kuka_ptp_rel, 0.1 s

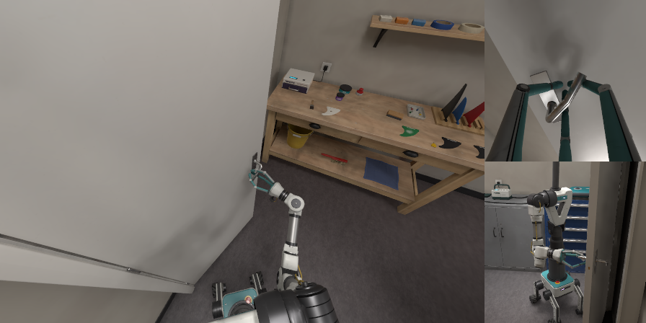R joints 13 4 24 102 -101 64 73, 656 -188 975, 80 60 0, -40 53 75, 12, tips 0 -12 200, 11 5 199, -11 6 199. Torso joints 301. Base. Head -12 52. Camera 112 -19 1819, 60 -12 -79, -21 -98 0

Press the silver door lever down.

PTP_REL {A1 -1.74, A2 -0.19, A3 1.00, A4 1.82, A5 0.38, A6 -0.22, A7 0.47}
GRIP(12.3)
